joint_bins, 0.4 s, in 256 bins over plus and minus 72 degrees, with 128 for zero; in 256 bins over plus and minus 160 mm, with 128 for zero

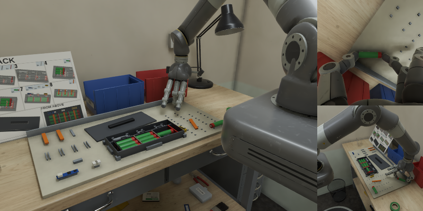R joints 36 53 23 87 -38 54 -138, 635 -204 40, -2 3 -100, -49 87 4, 63, tips 0 -43 176, 30 120 161, 0 43 178, -30 124 157. Torso joints 834. Base. Camera -79 515 436, 71 -59 -39, -64 -77 1

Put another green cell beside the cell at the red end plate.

128 125 128 129 129 130 130 76 128 132 127 128 117 136 128 125 128 128 119 135 128 128 128 128
